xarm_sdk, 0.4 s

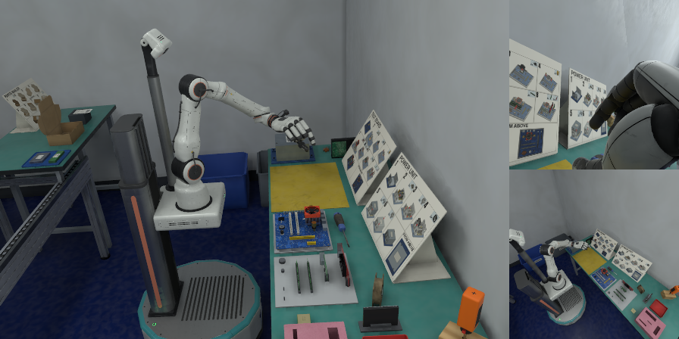R 600 101 186, 54 -44 -72, 40 -62 68, 27, tips 21 32 176, 21 100 178, 9 62 106, -14 57 94, -30 55 84. Base. Camera 493 -1769 1048, -7 89 -46, 100 3 -9
arm.set_servo_cartesian([600.1, 100.7, 186.4, 136.5, -9.3, 41.3])
arm.set_gripper_position(170)
arm.move_thumb(21.0, 32.4, 176.5)
arm.move_index(21.4, 100.1, 178.0)
arm.move_middle(9.2, 61.6, 106.0)
arm.move_ring(-13.8, 57.1, 94.0)
arm.move_little(-30.0, 55.5, 84.5)
base.move(0.0, 0.0, 0.0)

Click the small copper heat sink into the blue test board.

arm.set_servo_cartesian([637.2, 212.7, 182.4, 135.7, -0.4, 49.8])
arm.set_gripper_position(168)
arm.move_thumb(21.1, 33.1, 176.5)
arm.move_index(21.2, 99.5, 177.8)
arm.move_middle(9.0, 61.6, 105.4)
arm.move_ring(-13.9, 57.1, 94.1)
arm.move_little(-29.8, 55.0, 84.0)
